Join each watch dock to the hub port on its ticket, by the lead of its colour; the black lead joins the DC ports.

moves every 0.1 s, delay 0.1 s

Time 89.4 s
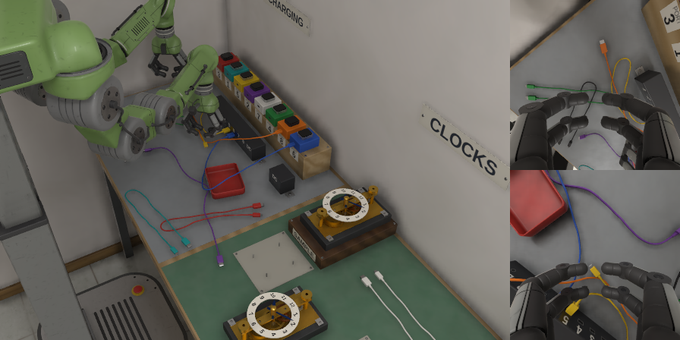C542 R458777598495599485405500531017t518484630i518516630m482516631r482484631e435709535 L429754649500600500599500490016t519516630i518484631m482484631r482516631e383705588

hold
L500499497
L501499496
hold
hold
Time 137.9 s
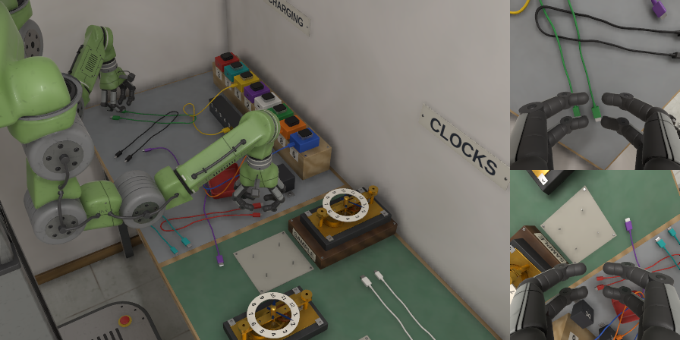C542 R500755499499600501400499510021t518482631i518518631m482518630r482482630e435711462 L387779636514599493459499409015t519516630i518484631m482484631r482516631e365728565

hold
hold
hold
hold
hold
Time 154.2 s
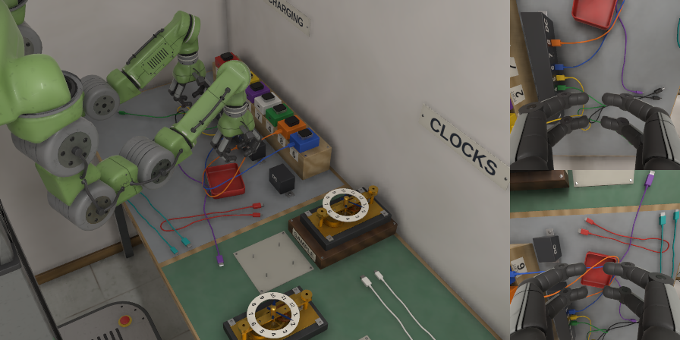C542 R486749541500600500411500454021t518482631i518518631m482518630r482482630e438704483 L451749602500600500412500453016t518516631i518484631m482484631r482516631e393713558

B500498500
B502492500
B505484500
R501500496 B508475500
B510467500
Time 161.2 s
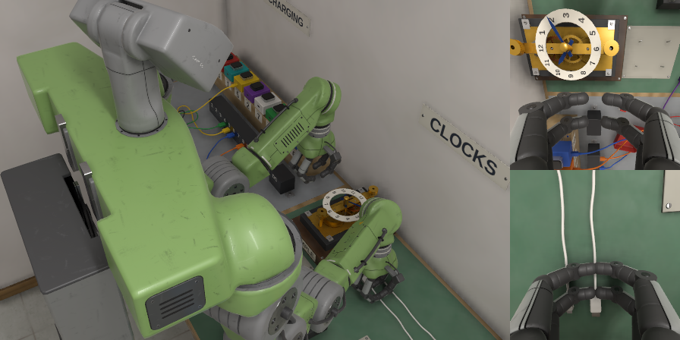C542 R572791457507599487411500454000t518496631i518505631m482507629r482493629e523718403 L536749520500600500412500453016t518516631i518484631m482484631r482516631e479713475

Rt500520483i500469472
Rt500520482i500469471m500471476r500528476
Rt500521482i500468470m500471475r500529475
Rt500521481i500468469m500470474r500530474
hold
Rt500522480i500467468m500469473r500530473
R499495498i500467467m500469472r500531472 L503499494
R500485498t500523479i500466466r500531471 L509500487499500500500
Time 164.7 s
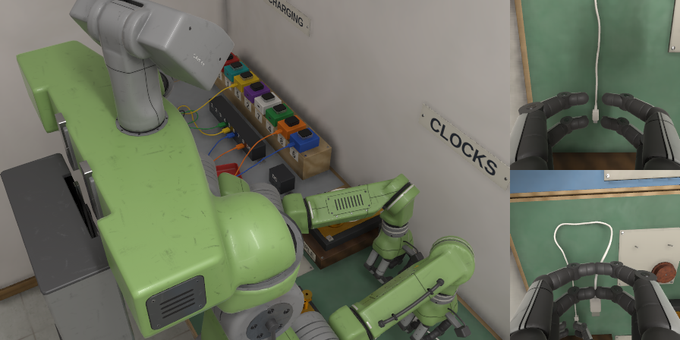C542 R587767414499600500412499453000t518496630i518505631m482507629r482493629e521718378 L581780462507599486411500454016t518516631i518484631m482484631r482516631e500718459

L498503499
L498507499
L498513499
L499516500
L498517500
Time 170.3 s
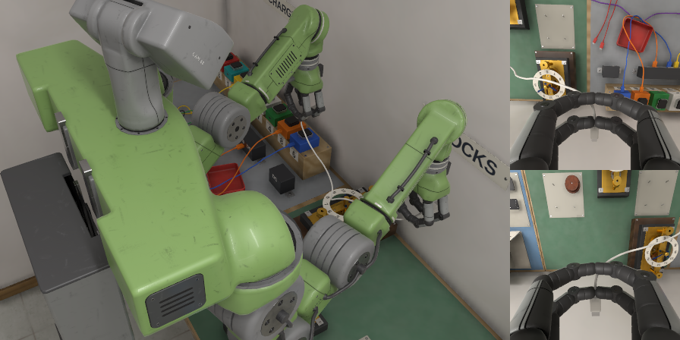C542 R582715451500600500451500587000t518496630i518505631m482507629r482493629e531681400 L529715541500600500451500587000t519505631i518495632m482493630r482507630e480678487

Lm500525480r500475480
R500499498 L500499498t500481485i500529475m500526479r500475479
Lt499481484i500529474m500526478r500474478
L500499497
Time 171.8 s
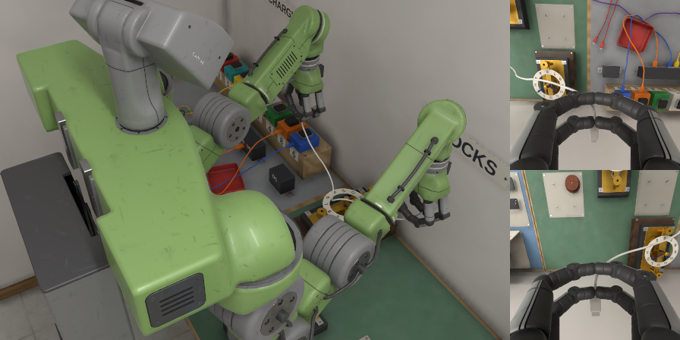C542 R582715451500600500451500587000t518496630i518505631m482507629r482493629e531681400 L529716541500600500451500587000t519504631i518495631m482493630r482507630e480678487

Lt499476478i500535464m500532469r500468469
Lt501476478
hold
hold
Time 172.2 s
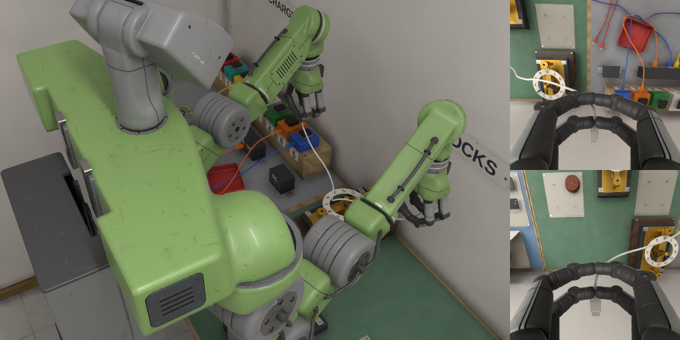C542 R582715451500600500451500587000t518496630i518505631m482507629r482493629e531681400 L529716541500600500451500587000t518504631i518495631m482493630r482507630e480678487

hold
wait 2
B500504500
B500512500
B500522500
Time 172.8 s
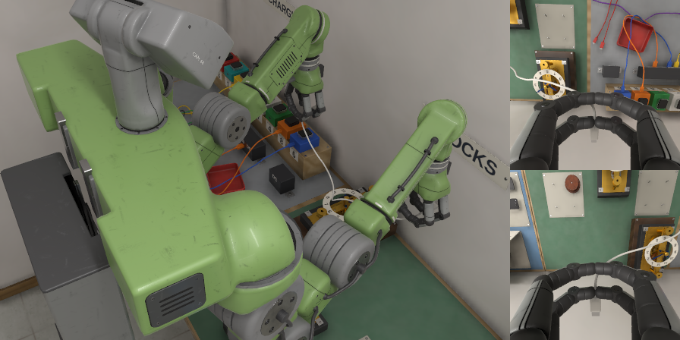C542 R582715452500600500451500587000t518496630i518505631m482507629r482493629e530681402 L529715541500600500451500587000t519504631i518495631m482493630r482507630e479678489

B500531500
B500539500
B500546500
B500552500
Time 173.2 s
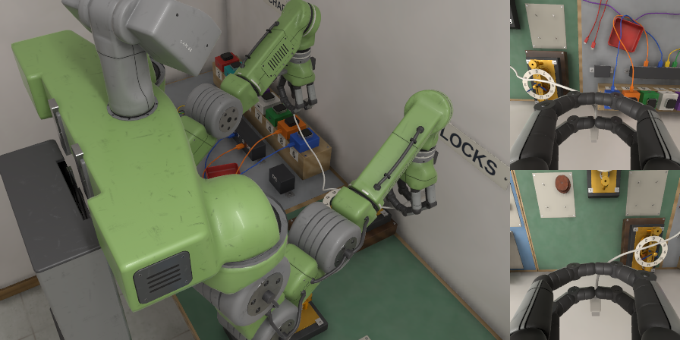C542 R575715464500600500451500587000t518496630i518505631m482507629r482493629e522681416 L522715554500600500451500587000t519504631i518495631m482493630r482507630e471678503

B500556500
B500558500
B500558500
B500557500
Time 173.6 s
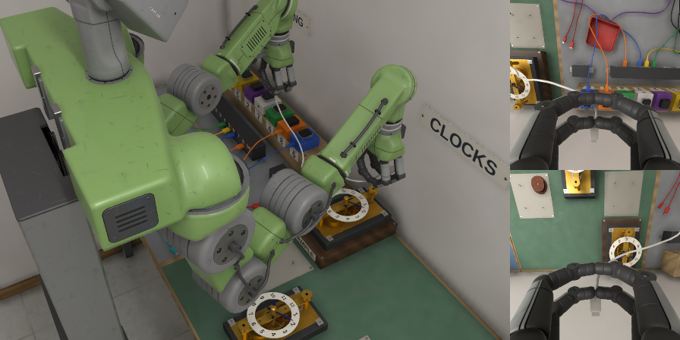C542 R563715486500600500451500587000t518496630i518505631m482507629r482493629e510681438 L510716575500600500451500587000t519504631i518495631m482493630r482507630e459678524

B500554500
B501549500
B501542500
B500535500
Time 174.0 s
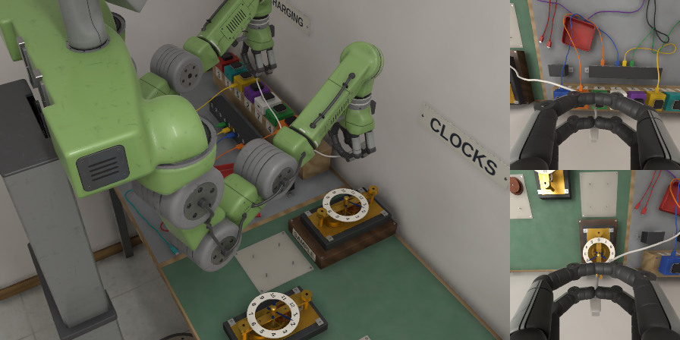C542 R551715506500600499451501587000t518496630i518505631m482507629r482493629e500681456 L499716596500600499451501587000t519504631i518495631m482493630r482507630e448678543

B500527500
B500518500
B500509500
hold
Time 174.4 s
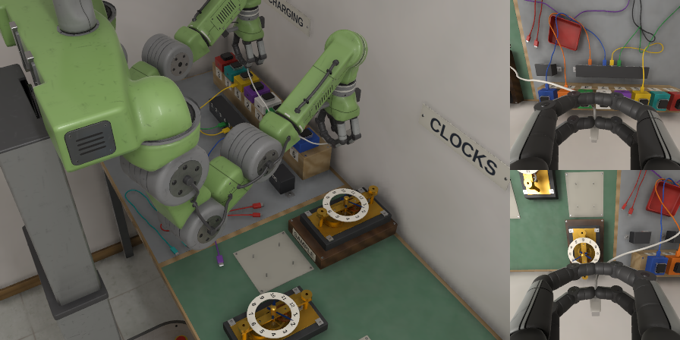C542 R546715515500600500451501587000t518496630i518505631m482507629r482493629e495681464 L494716605500600499451501587000t519504631i518495631m482493630r482507630e444678550

hold
B500501499
hold
B500503500
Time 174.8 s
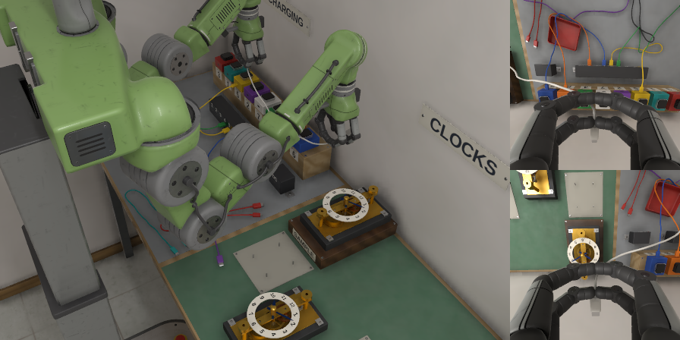C542 R547715514500600500451500587000t518496630i518505631m482507629r482493629e495681464 L494715604500600500452500588000t519504631i518495631m482493630r482507630e444678551

B500504501
B500505500
L499499499 B500505500
B500505500
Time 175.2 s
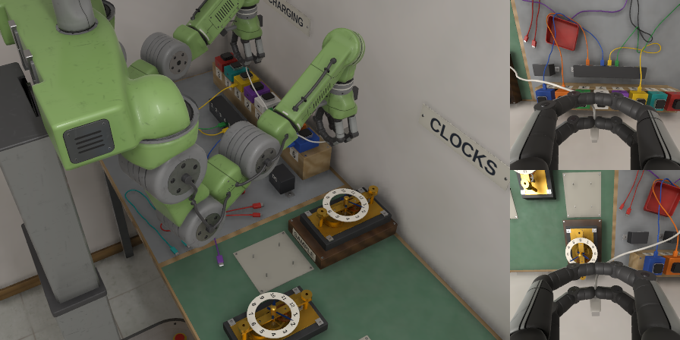C542 R546715517500600500451500587000t518496630i518505631m482507629r482493629e494681466 L493716606500600499452501587000t519504631i518495631m482493630r482507630e443678553

B500505500
B500506500
B500507500
B500507500
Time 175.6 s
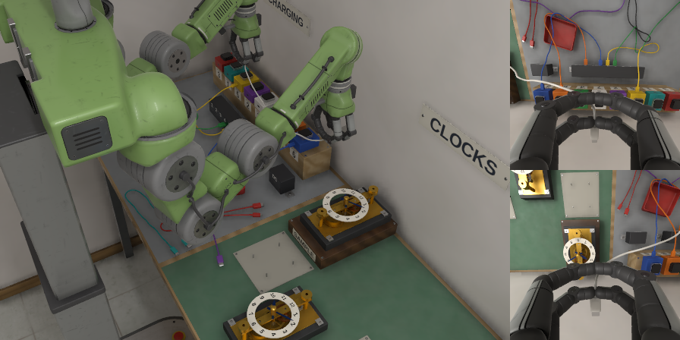C542 R545715518500600500451500587000t518496630i518505631m482507629r482493629e493681468 L492716608500600500451500587000t519504631i518495631m482493630r482507630e442678555

B500508500
B500508500
B500509500
B500509500
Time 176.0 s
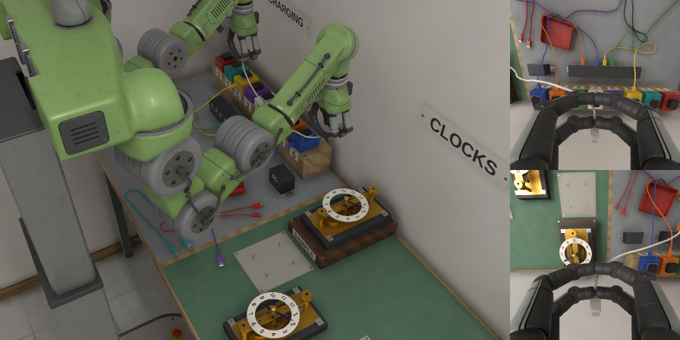C542 R543715521500600500451500587000t518496630i518505631m482507629r482493629e491681471 L490716611500600500452500587000t519504631i518495631m482493630r482507630e440678558

B500509500
B500509500
B500510500
B500511500
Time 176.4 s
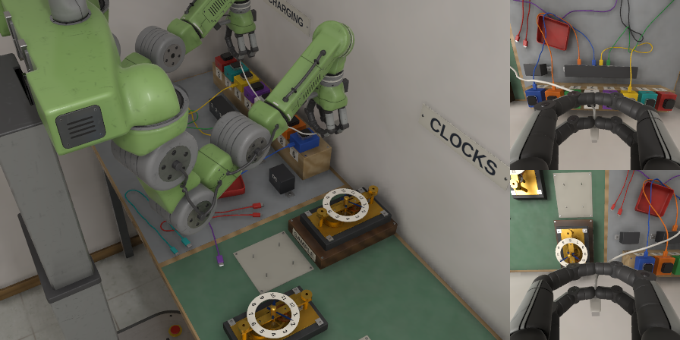C542 R541715525500600500451500587000t518496630i518505631m482507629r482493629e489681475 L488716615500600500451500587000t519504631i518495631m482493630r482507630e438678561

B500511500
B500511500
B500511500
B500511500
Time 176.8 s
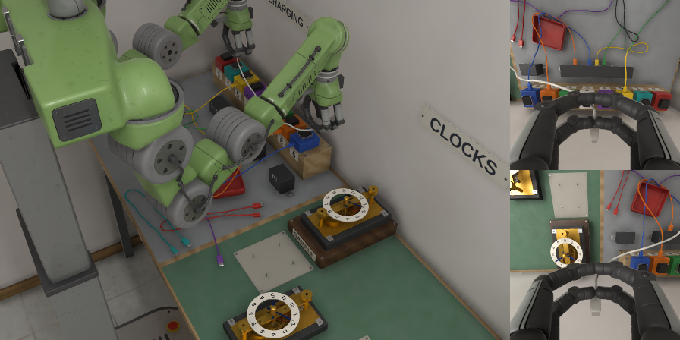C542 R538715529500600500451500587000t518496630i518505631m482507629r482493629e487681479 L486716619500600500451500587000t519504631i518495631m482493630r482507630e436678566

B500511500
B500511500
B500511500
B500511500
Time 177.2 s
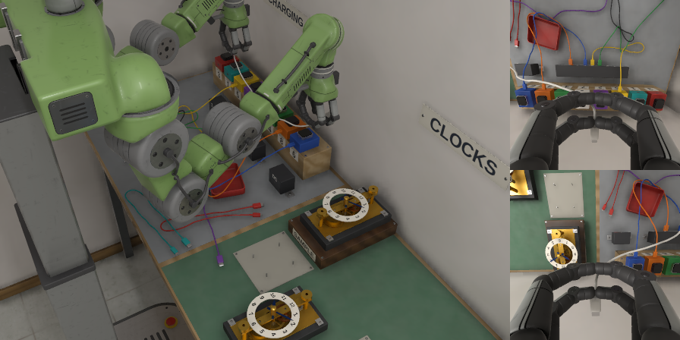C542 R536715533500600500451500587000t518496630i518505631m482507629r482493629e484681483 L484716623500600500451500587000t519504631i518495631m482493630r482507630e434678570

B500511500
B500511500
B500510500
B500510500
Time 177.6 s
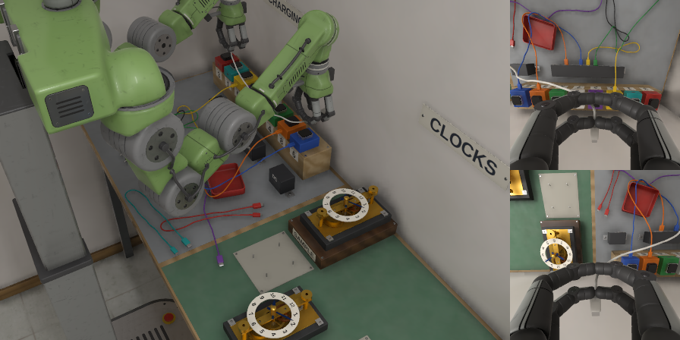C542 R534715537500600500451500587000t518496630i518505631m482507629r482493629e482681487 L481716627500600500451500587000t519504631i518495631m482493630r482507630e431678574

B500510500
B500511500
B500510500
B500509500
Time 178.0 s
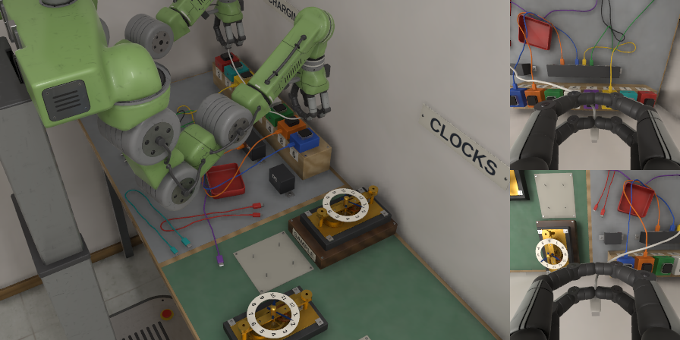C542 R532715541500600500451500587000t518496630i518505631m482507629r482493629e480681491 L479716631500600500451500587000t519504631i518495631m482493630r482507630e429678578

B500509500
B500509500
B500509500
B500508500
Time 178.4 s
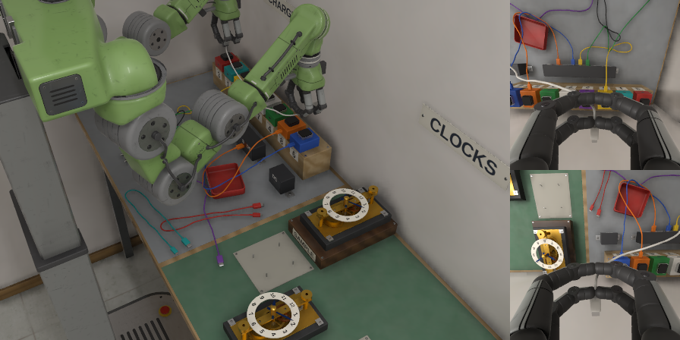C542 R530715545500600500451500587000t518496630i518505631m482507629r482493629e478681494 L477716634500600500452500587000t519504631i518495631m482493630r482507630e427678581

B500507500
B500507500
B500507500
B500506499
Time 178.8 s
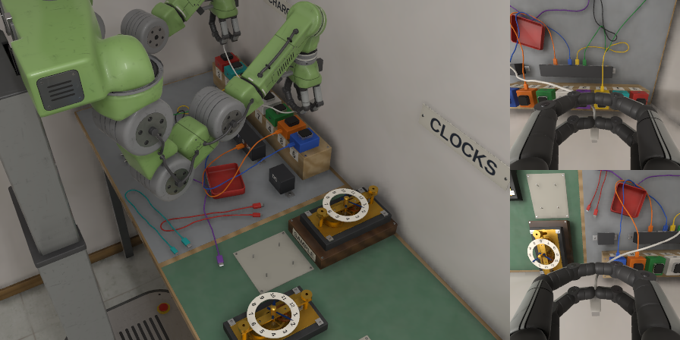C542 R528715548500600500451500587000t518496630i518505631m482507629r482493629e477681497 L476716637500600500451500587000t519504631i518495631m482493630r482507630e426678584

B500505500
B500504500
B500504500
B500504500
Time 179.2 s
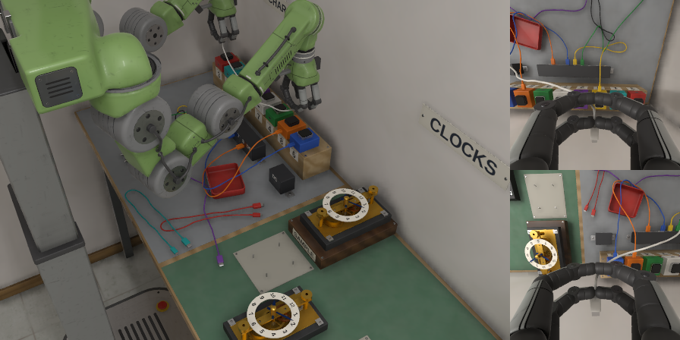C542 R527715549500600500451500587000t518496630i518505631m482507629r482493629e476681499 L475716639500600499452500587000t519504631i518495631m482493630r482507630e425678585

B500503500
B500502500
B500502500
hold
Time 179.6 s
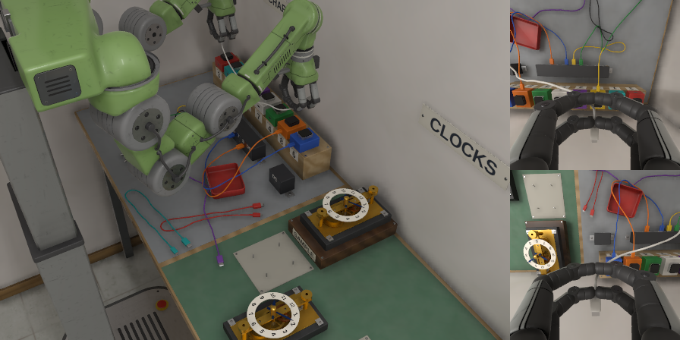C542 R527715550500600500451500587000t518496630i518505631m482507629r482493629e475681500 L474716640500600499452500587000t519504631i518495631m482493630r482507630e424678586

B500501500
B500507500
B500515500
B500518500
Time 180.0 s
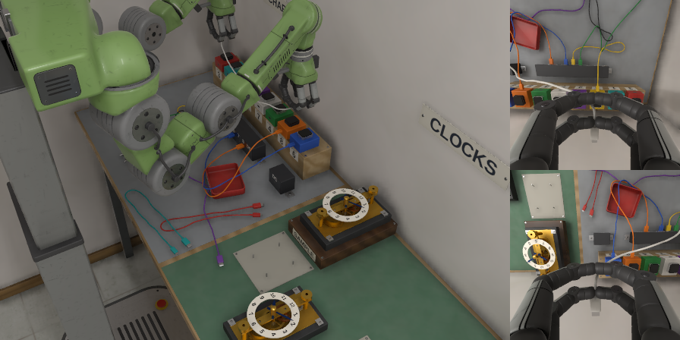C542 R526715551500600500451500587000t518496630i518505631m482507629r482493629e474681502 L473715641500600500452500587000t519504631i518495631m482493630r482507630e423678589

B500512500
hold
hold
hold
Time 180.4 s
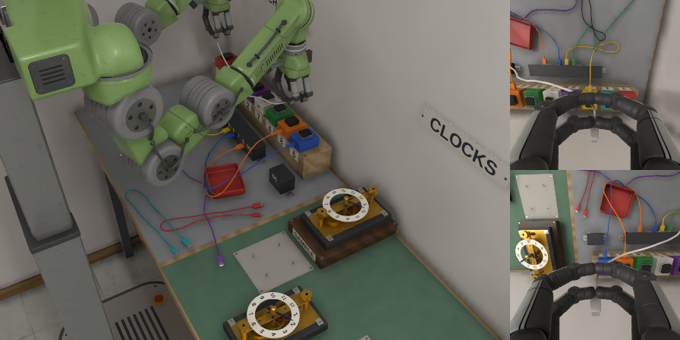C542 R522715558501600499451501587000t518496630i518505631m482507629r482493629e472681505 L470716647500600499451501587000t519504631i518495631m482493630r482507630e421678592

hold
hold
hold
hold
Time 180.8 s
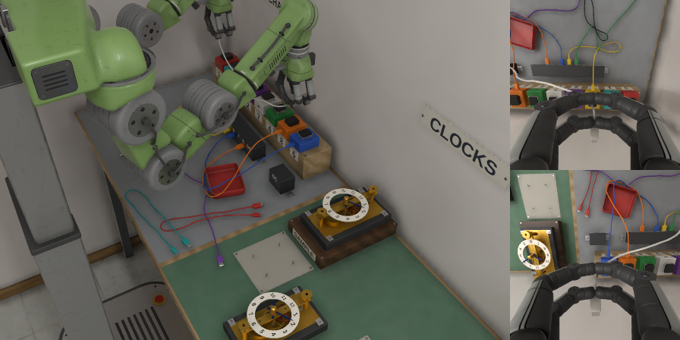C542 R524715555500600500451500587000t518496630i518505631m482507629r482493629e472681505 L472715644500600500452500588000t519504631i518495631m482493630r482507630e421678592

hold
hold
hold
hold
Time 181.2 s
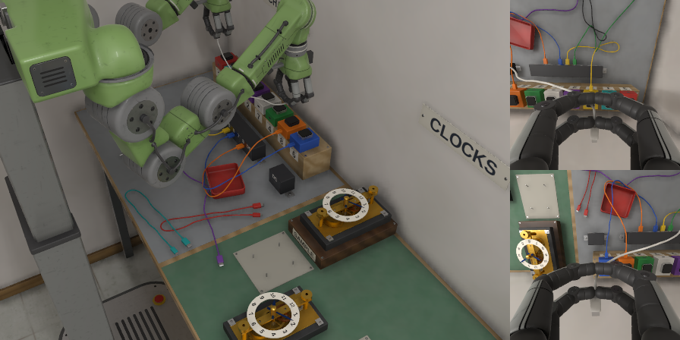C542 R523715556500600500451501587000t518496630i518505631m482507629r482493629e472681505 L471716646500600499452501587000t519504631i518495631m482493630r482507630e421678592

hold
hold
hold
hold
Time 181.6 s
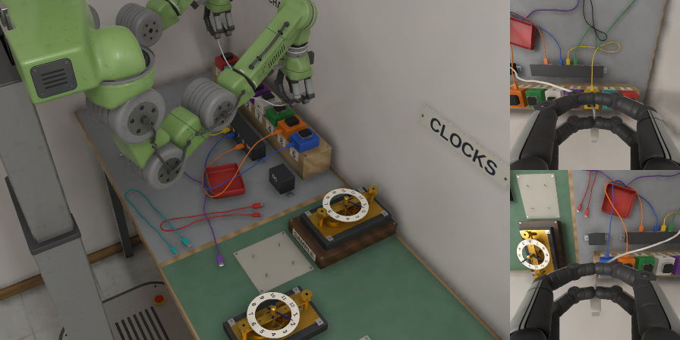C542 R524715556500600500451500587000t518496630i518505631m482507629r482493629e472681505 L471716645500600500452500587000t519504631i518495631m482493630r482507630e421678592

hold
hold
hold
hold
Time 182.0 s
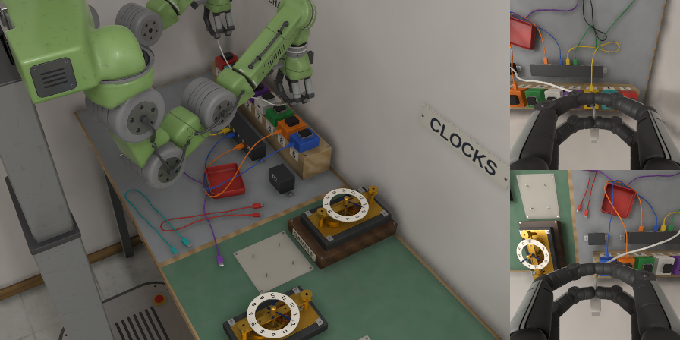C542 R524715556500600500451500587000t518496630i518505631m482507629r482493629e472681505 L471716645500600500452500587000t519504631i518495631m482493630r482507630e421678592

hold
hold
hold
hold
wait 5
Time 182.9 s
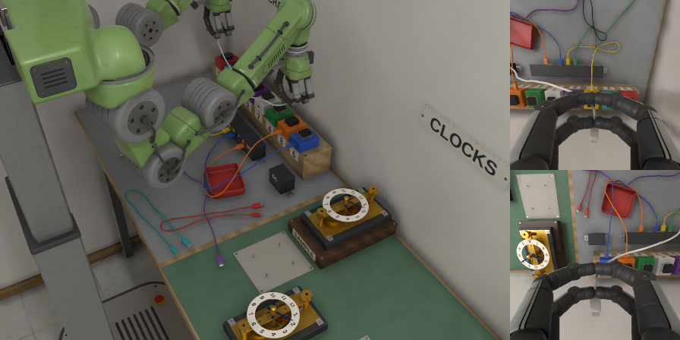C542 R524715556500600500451500587000t518496630i518505631m482507629r482493629e472681505 L471716645500600500452500587000t519504631i518495631m482493630r482507630e421678592

hold
hold
hold
hold
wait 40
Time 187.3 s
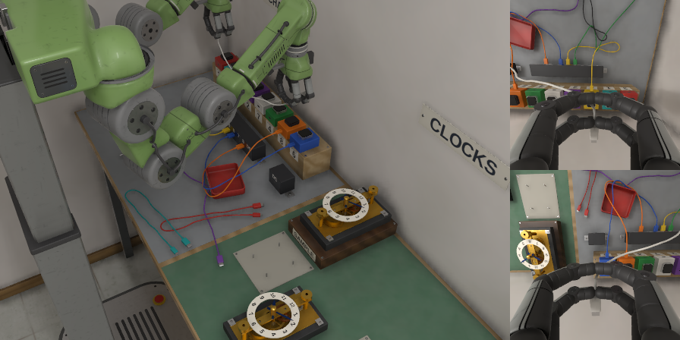C542 R524715556500600500451500587000t518496630i518505631m482507629r482493629e472681505 L471716645500600500452500587000t519504631i518495631m482493630r482507630e421678592

hold
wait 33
R490504502 L495502499
R479509506 L491505499
R466515512e482511500 L485509500
